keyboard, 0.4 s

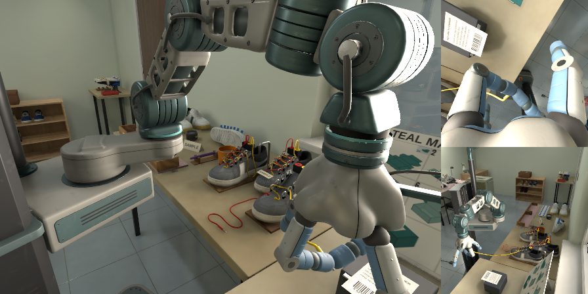R 136 259 238, 0 100 0, -96 0 -28, 0, tips 0 -7 128, 97 0 156, 0 8 128, -100 0 155. Base. Camera 456, 0 35 94, 100 0 0

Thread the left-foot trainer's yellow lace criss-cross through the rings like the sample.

> a3 r5 s14 ring 1 0 1
